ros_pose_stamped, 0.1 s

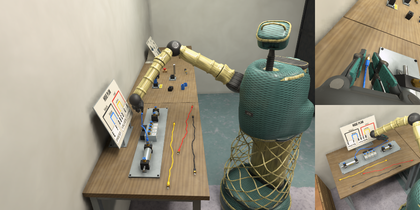R 678 -628 940, -40 -59 -70, -83 56 -1, 20. Base. Camera 1357 814 1793, -45 -77 -46, -84 54 -8
pose: {position: {x: 0.6784, y: -0.6279, z: 0.9397}, orientation: {x: 0.429, y: -0.816, z: 0.183, w: 0.341}}
gripper: {position: 0.0196}
base: {forward: 0.0000, left: 0.0000, turn_left: 0.000}

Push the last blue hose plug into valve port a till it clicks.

pose: {position: {x: 0.6659, y: -0.6340, z: 0.9245}, orientation: {x: 0.423, y: -0.819, z: 0.182, w: 0.343}}
gripper: {position: 0.0160}
base: {forward: 0.0000, left: 0.0000, turn_left: -0.001}
